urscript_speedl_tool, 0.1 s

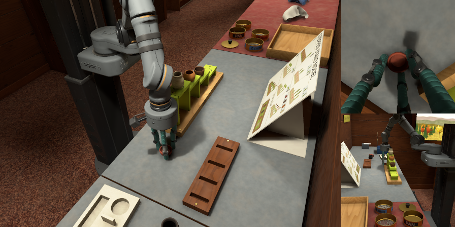R -61 665 589, 0 100 0, -88 0 48, 44. Base. Camera 684, -4 65 76, 100 7 0

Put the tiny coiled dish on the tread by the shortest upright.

speedl(in_tool([-0.013, -0.014, -0.120, 0.00, 0.00, 0.00]), a=5)
rq_move(174)
set_base([0.000, 0.000, 0.00])
